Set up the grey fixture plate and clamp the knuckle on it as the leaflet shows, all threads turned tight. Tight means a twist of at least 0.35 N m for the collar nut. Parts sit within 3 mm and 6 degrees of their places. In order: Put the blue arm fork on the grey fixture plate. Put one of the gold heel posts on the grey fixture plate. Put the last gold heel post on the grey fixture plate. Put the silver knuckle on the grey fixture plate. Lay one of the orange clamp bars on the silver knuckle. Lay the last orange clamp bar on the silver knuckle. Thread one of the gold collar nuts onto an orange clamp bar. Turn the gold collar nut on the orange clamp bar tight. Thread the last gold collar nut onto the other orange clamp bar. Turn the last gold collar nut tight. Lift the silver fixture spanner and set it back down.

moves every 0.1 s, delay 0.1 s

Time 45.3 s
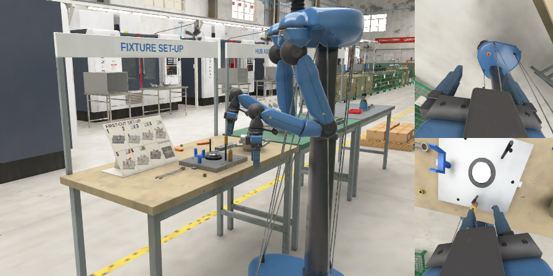C512 R533605777483599503526502596042e614583763 L556616656500600500505500600094e633576658

R499496556503511502500
R499501556503512500500
R500504556502513498500
R501506555501512497500
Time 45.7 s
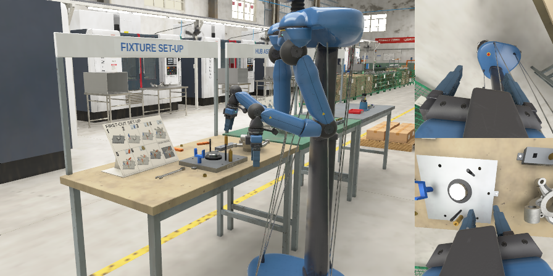C512 R533604804483598509545500589042e603584763 L556616656500600500505500600094e633576658

R501508555500512497500
R501510554499513496500
R501512553498513496500
R501513553496512495500
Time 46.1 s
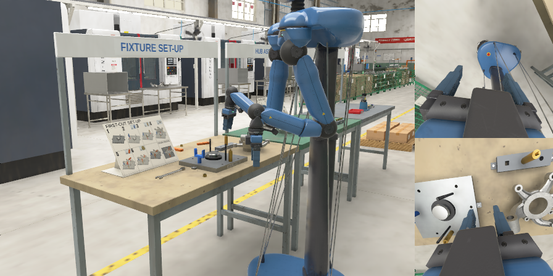C512 R533608828490599509561499579042e591584773 L556616656500600500505500600094e633576658

R501513553495511495500
R501514552495511494500
R501515551495510494500
R501516551496509497500
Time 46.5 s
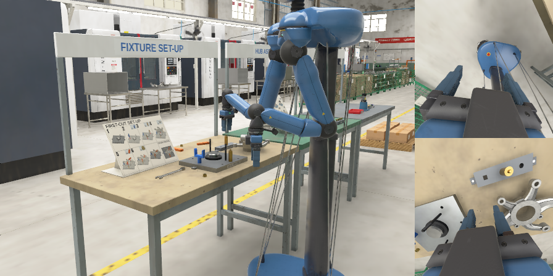C512 R533615851499600501573500569042e581579790 L556616656500600500505500600094e633576658

R500518550499509499500
R500520544501507500500
R500522534501505500500
R501527519
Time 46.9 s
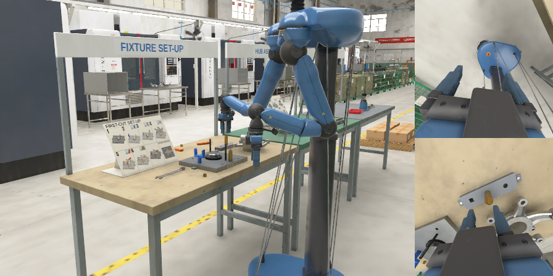C512 R533623870500600499580500560042e576573803 L556616657500600500505500600094e633576658

R500531506
R500528501
R500520500
R501511500
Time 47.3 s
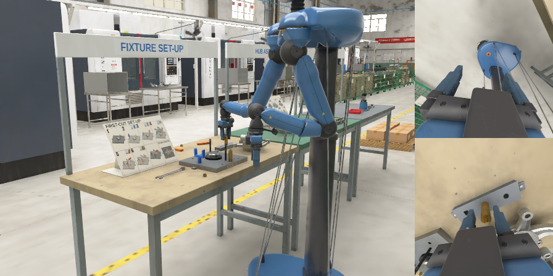C512 R533635871500600500580500560042e575572804 L556616656500600500505500600094e633576658

hold
R500500500
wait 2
R501499501
R502498501
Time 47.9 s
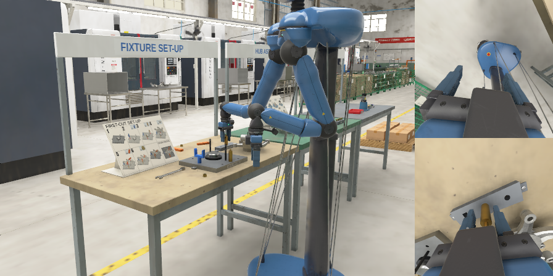C512 R533636871500600500580500560042e576572804 L556616656500600500505500600094e633576658

hold
R501500500
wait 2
R500499500500500500460
R500499500500500500460
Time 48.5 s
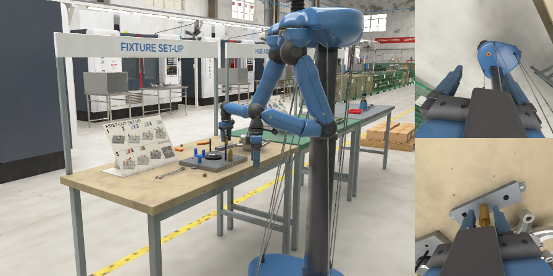C512 R534636871500600500580500560042e576572804 L556616656500600500505500600094e633576658

R500500500500500500460
hold
hold
R500499500500500500467
hold
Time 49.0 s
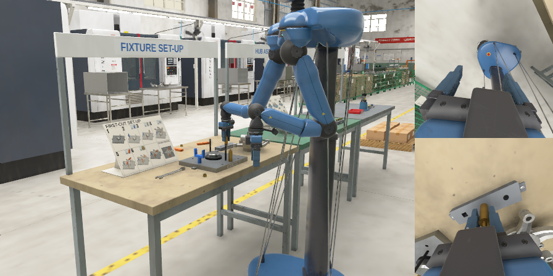C512 R534636871500600500580500560021e576572804 L556616656500600500505500600094e633576658

hold
R500498500
R500488500
R500477499
R496470491
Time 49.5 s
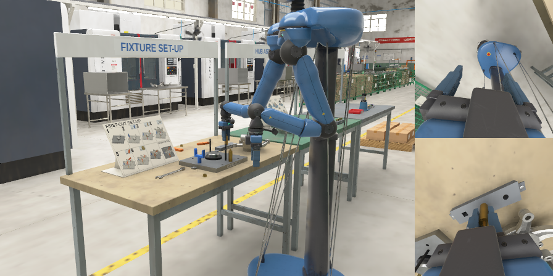C512 R534632872500600500580500560021e576572803 L556616657500600500505500600094e633576658

R491469481
R484478467
R478489456
R476497451
